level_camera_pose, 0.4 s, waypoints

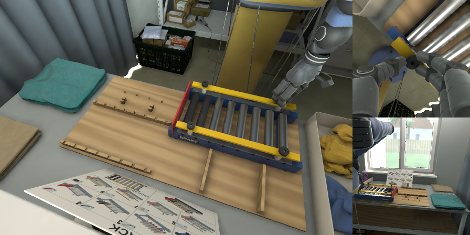R 423 517 465, 1 100 0, -90 1 -44, 18, tips 0 -21 176, 15 19 178, -15 19 177. Base. Camera 653, 0 81 59, 100 0 0
R606629366501600500410501456018t500500500i500500500m500500500 B500500500

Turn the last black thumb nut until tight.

R605629366501600500406501533004t500506498i500497499m500498499
